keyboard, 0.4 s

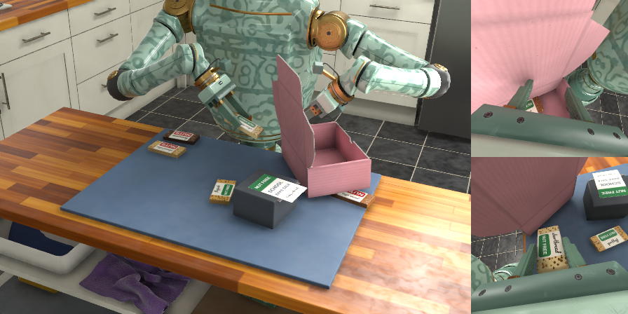R 23 633 1408, 66 70 -28, -39 0 -92, 50. L 180 620 1390, -67 69 29, 41 2 91, 62. Base. Camera 774, 1 47 88, 100 -1 0

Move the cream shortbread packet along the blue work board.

R> x3 L> d26 s1 e3
